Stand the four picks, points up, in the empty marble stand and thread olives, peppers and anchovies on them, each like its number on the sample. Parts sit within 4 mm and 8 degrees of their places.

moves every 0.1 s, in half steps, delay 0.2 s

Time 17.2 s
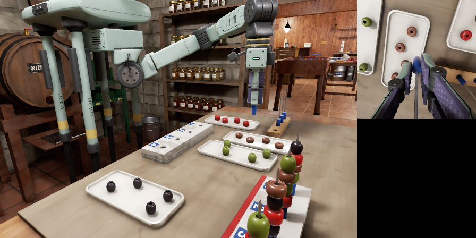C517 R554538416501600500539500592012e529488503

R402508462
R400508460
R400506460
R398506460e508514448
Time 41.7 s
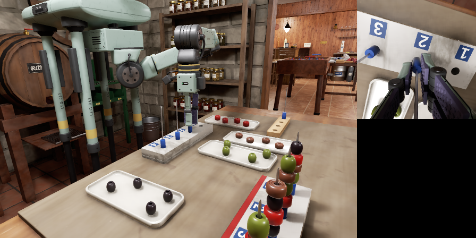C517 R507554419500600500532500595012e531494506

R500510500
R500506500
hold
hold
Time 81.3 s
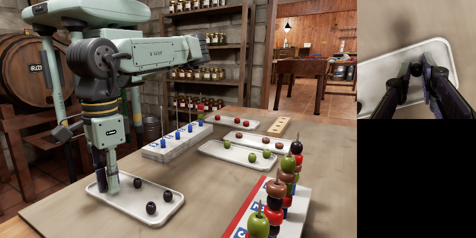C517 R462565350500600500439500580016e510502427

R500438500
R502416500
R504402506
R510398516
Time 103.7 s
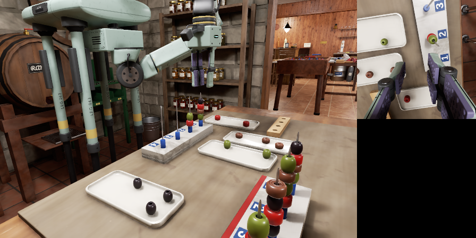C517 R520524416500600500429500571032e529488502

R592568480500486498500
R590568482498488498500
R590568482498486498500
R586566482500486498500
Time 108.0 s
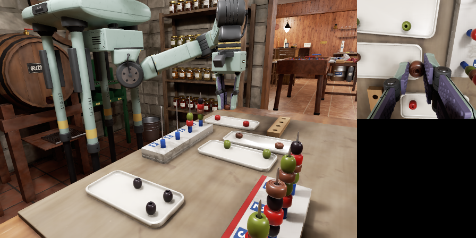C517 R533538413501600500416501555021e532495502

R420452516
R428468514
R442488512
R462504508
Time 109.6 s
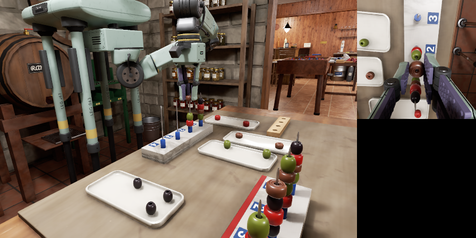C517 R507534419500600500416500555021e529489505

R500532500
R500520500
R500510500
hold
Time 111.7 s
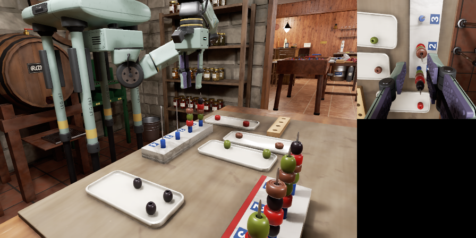C517 R510523417500600500416500555028e528485503

R552578460
R550580460
R548580460
R544576464
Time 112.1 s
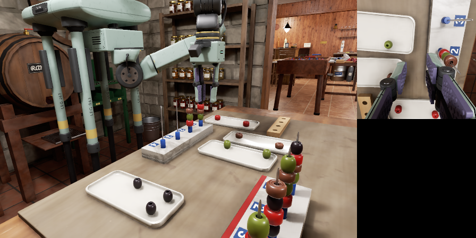C517 R520535409499600500416499555028e532491496

R538570470
R530558476
R520540484
R512526492
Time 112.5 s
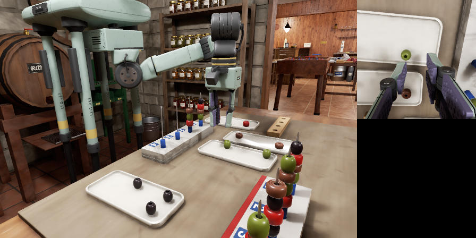C517 R530551401499600501416499554028e534499491

R506514496
hold
hold
hold
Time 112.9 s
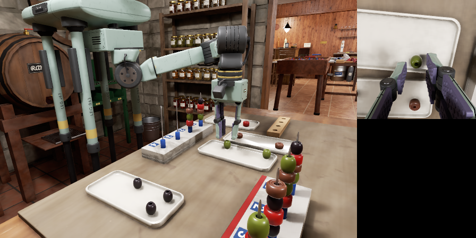C517 R533557399499600500416500555028e535503489

R500506502
R500514502
R500522500
R500526500
R500520500
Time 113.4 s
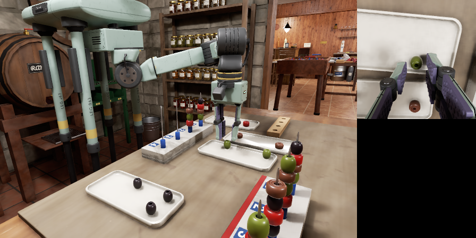C517 R533559399500600500416500555028e536504489

R500512500
R500506500
R500504500
hold
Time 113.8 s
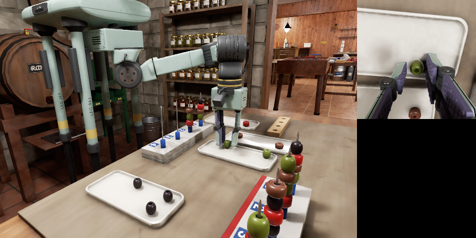C517 R533563399500600500416500554028e536505489

R500500500500500500488
R500500500
hold
hold
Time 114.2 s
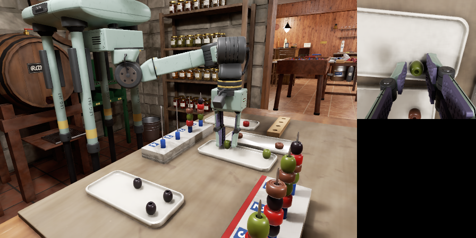C517 R533563399500600500416500555027e536506489

hold
hold
R500500500500500500497
hold
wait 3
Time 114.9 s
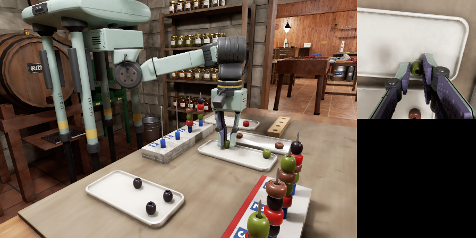C517 R533563399500600500416500555017e536506489

R500486500
R500468500
R500440500
R496420504
R486406510
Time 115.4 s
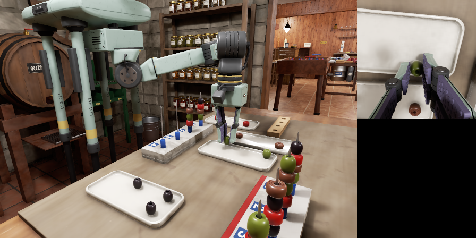C517 R533559399500600500416500555017e536504489

R474406520
R456412534
R442428546
R432440554
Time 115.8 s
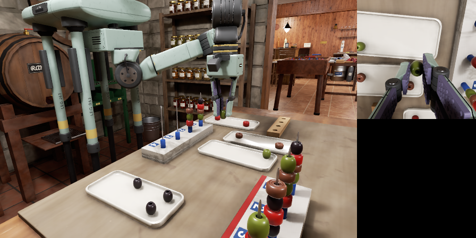C517 R527537403500600499416500555017e532492492

R430456556
R434468552
R446478542
R462488530
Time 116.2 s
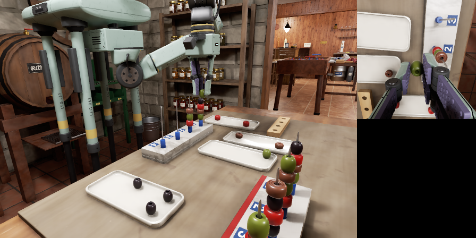C517 R515527413501600499416501555017e530487499

R476498520
R488502510
hold
hold
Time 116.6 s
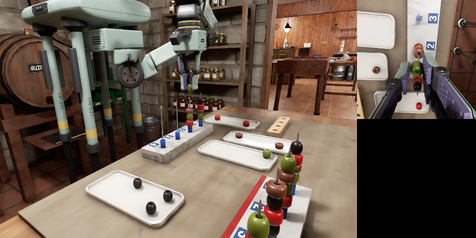C517 R507525419500600500416500555017e528485505

hold
R498510498
R498518498
R500524500
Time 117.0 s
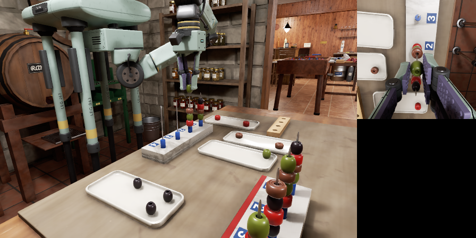C517 R507525419500600500416500555017e528485505

R500528500
R500538500
R500542500
R500536500
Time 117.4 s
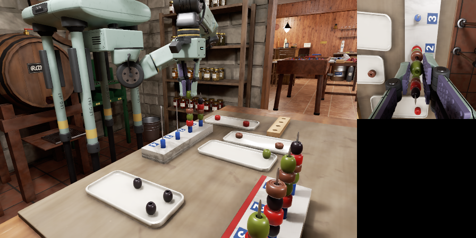C517 R507531419500600500416500555017e529487505

R500524500
R500512500
hold
R500500500
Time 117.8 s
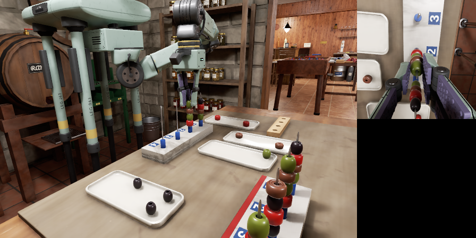C517 R507538419500600500416500555017e530491505

hold
R500500500500500500510
hold
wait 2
R500498500
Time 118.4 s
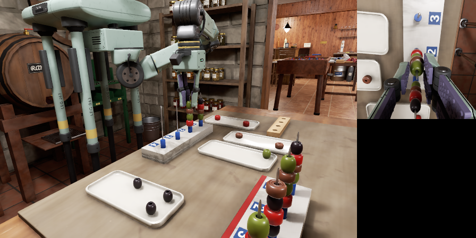C517 R507538419500600500416500555023e530491505

R500486500
R498470496
R494448484500496500500
R486436468500494500500
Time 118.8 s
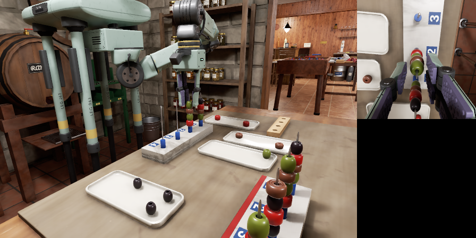C517 R507537419500600500416500555027e530490505

R474446444500492500500
R464466422500492500500
R458490408500492500500e502496394
R456506406500492500500e504514390
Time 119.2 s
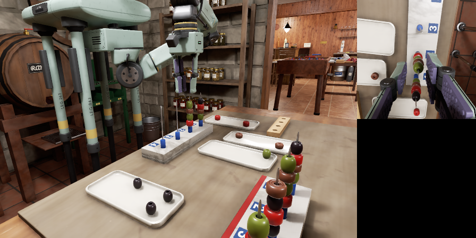C517 R504525412500600500414500551028e528483497

R456516404498490500500
R456520404498490498500
R456520406498490498500e484522396
R456522404498490500500e482532394
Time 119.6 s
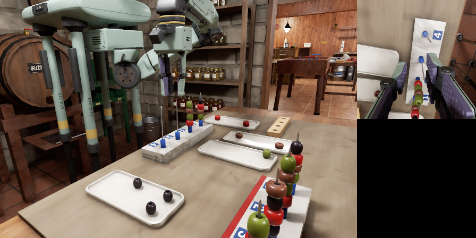C517 R495525392499600500411499545027e527482475

R458526408498490500500e472520406
R458526410498492500500
R460538414498492500500
R464556420498490500500
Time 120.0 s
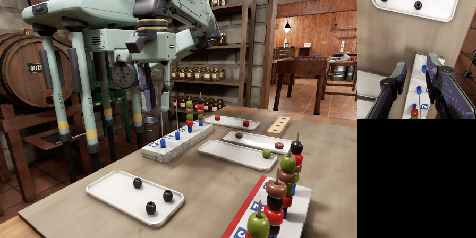C517 R485529372500600501408499539028e522486452

R472574438498490498500
R480582456498492500500
R490582476498494500500
R498570492498496500500
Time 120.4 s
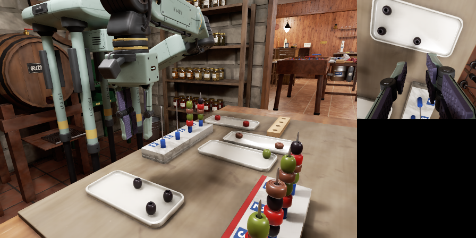C517 R477540356500600501405500532028e514491437

R502550500
R502534500
R502516500
hold
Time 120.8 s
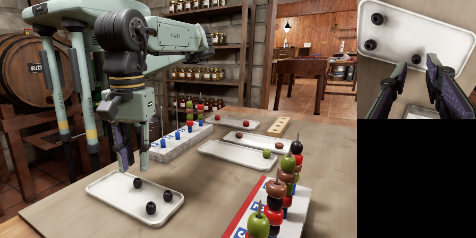C517 R476555352500600501404500529027e515497434

hold
hold
R498510500
R498518500
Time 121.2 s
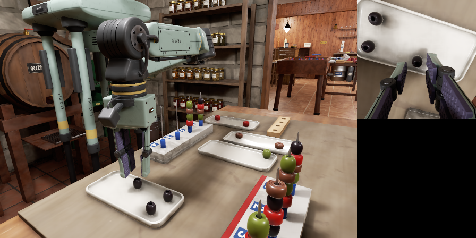C517 R476557352500600500404500529027e515498434

R498526500
R500528500
R500524500
R500516500
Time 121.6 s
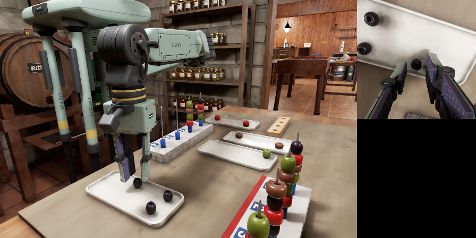C517 R476560352500600500404500529027e516500434

R500508500
R500504500
hold
R500500500500500500486
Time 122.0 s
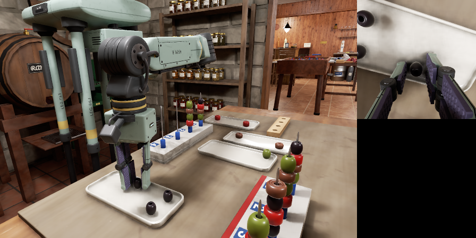C517 R476564352500600500404500529027e516502433

R500500500
hold
hold
hold
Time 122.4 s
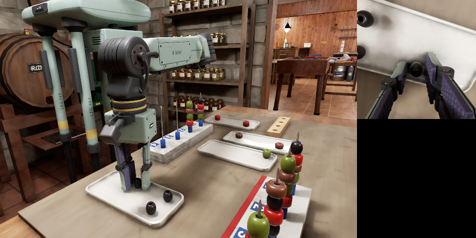C517 R476564352500600500404500529024e516502433

hold
hold
hold
R500486500
R500466500
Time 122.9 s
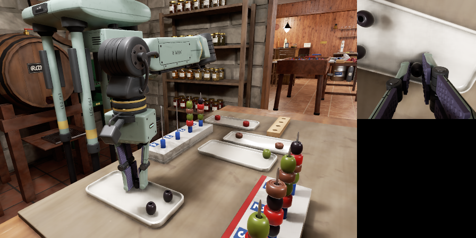C517 R476564352500600500404500529016e516502433

R502438502
R504418506
R508406522
R514408540
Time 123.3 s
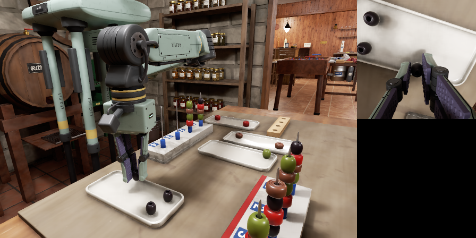C517 R476557353500600500404500529016e515498434

R524416560
R532430576
R536444586
R538454594
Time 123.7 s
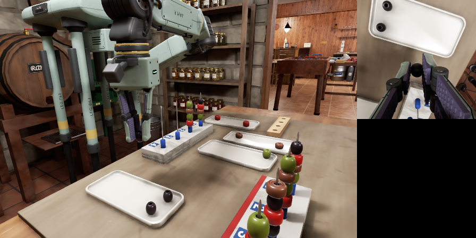C517 R479538360500600500404500529016e517489442

R540462596
R540466598
R540470596
R538476594
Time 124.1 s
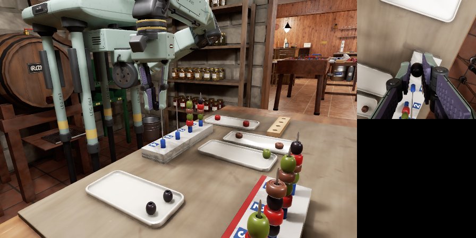C517 R487528380500600499404500529016e524484461

R534490582
R526506564e516520562
R518518540
R508522518
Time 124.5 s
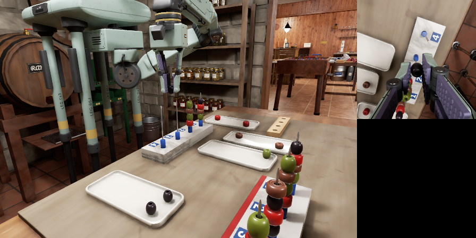C517 R495523399500600499404500529016e528483480

R502514506
hold
hold
R500510500
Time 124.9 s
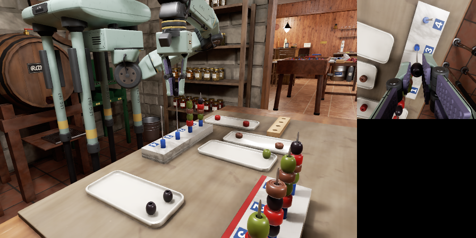C517 R497526404500600500404500529016e530487486

R500518502
R500524502
R500528500
R500542500
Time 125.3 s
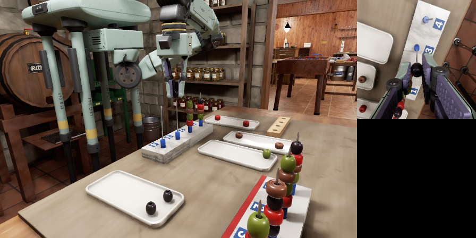C517 R497528405500600500404500529016e531488486

R500556500
R500564500
R500566500
R500560500
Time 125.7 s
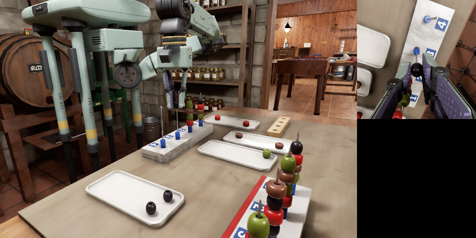C517 R497537405500600500404500529016e532491487

R500550500
R500536500
R500524500
R500512500
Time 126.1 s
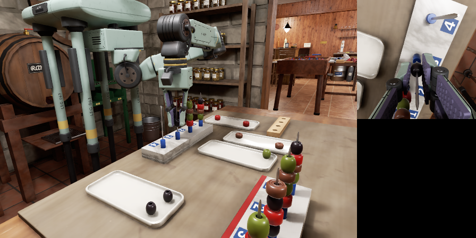C517 R497550405500600500404500529016e534497487

hold
hold
R500500500500500500512
hold
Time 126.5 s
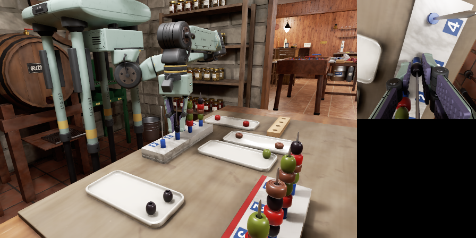C517 R497553405500600500404500529016e534498487

hold
hold
hold
hold
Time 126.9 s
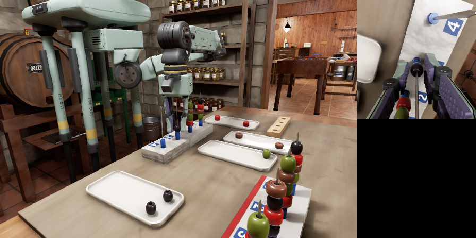C517 R497553405500600500404500529026e534498487

R500492500
R500478500
R500454500500506500500
R500428500500514500500
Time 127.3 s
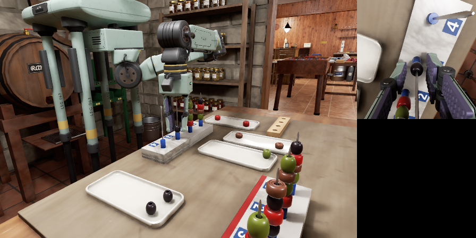C517 R497551405500600500404500529028e534497487

R500410500500522500500
R502398500500530500500
R512404508500532500500
R526420518500530500500
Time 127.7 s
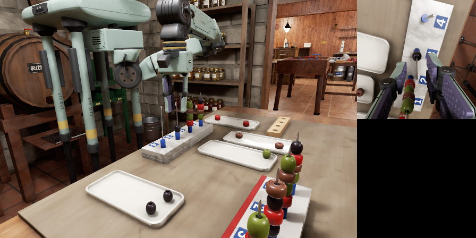C517 R497532405500600500410500544028e532491486

R548450532502528500504
R570488546502530500500e500506558
R582522554502534500500e496506580
R582540554500534500500e496514580
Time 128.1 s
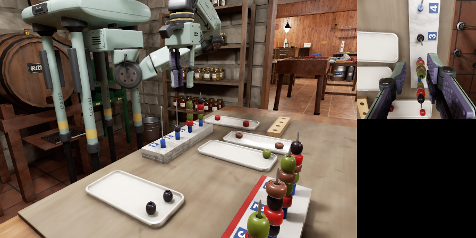C517 R504521410500600500420500560032e531490489

R582550554500534500500e494520576
R582554554500534498500e490518572
R578552552500534498500e486514564
R580552552500534498500e486516560
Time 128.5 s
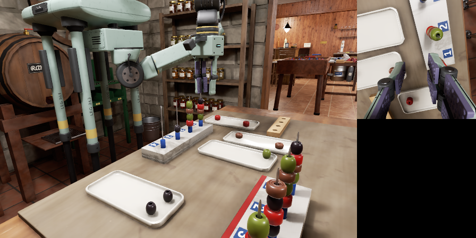C517 R522530421499600500438500578032e530493506

R582554554500534500500e492532552
R580552552500534500500e494536544
R578552552500532500500e488518540
R578552552500532498500e488516536
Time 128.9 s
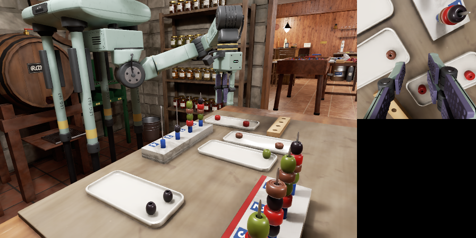C517 R539541432499600500459500591032e528498519

R570548548500528498500e492524530
R558544540500522498500
R542534528502512498500
R526526516
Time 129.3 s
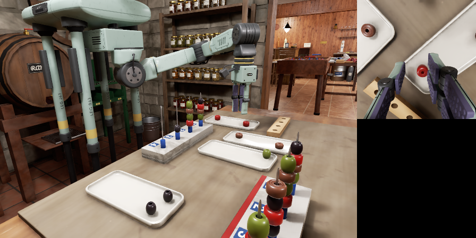C517 R555552443499600499480500598032e526503527

R516516508500502498500
hold
R500502500500500500500
R498500500
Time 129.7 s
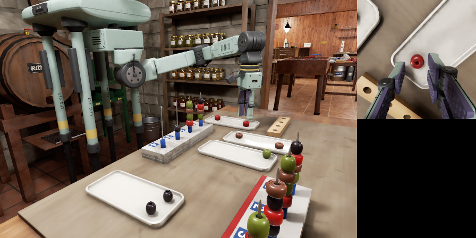C517 R561557446500600500485500599032e526507529

hold
R500504500
R500514500
R500524500
R500530500
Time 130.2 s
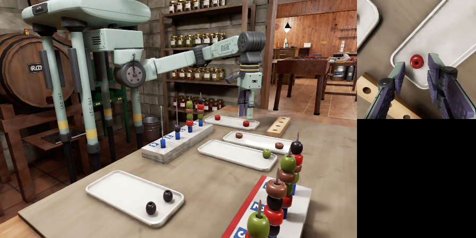C517 R560558446500600500484500599032e526507529

R500528500
R500520500
R500512500
R500506500
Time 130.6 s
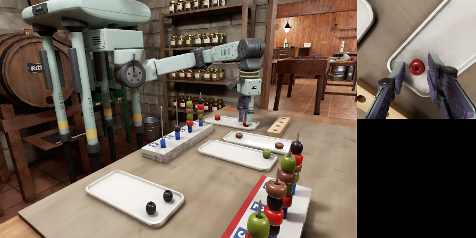C517 R560563446500600500484500599032e526510530

hold
hold
R500500500500500500487
hold
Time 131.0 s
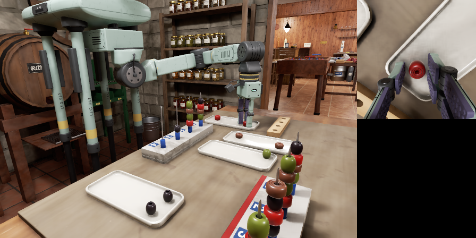C517 R560565446500600500484500599032e526511530

hold
hold
hold
hold
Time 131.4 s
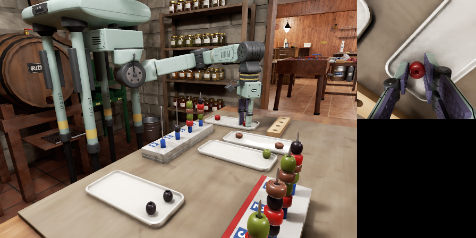C517 R560565446500600500484500599021e526511530

R500484500
R498466500
R490440494
R478420486
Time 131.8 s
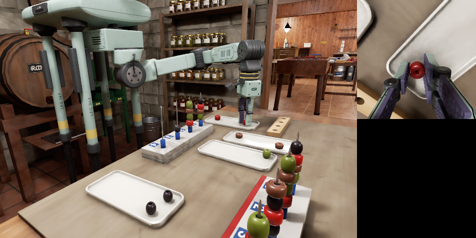C517 R560562446500600500484500599021e526510530

R458416472
R442424460
R428436450
R420450448
